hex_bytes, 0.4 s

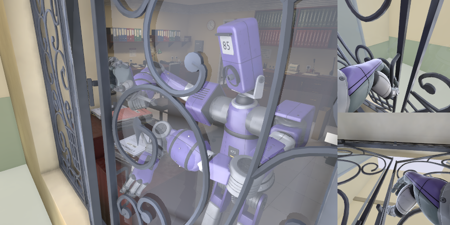R -165 123 623, -31 -10 -95, -6 -99 13, 39, tips 15 20 124, 21 74 125, 4 74 125, -12 75 122. L -130 475 563, -57 82 -1, -2 0 100, 7, tips 15 -35 124, 21 -55 125, 4 -58 126, -12 -52 122. Camera 1623, 1 35 94, 100 -2 0

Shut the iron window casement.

8017FD80580080080096D8008008008008008008008008008008008007C984D7DA7DF800830FFF8027C38018008288028007BD803800800800
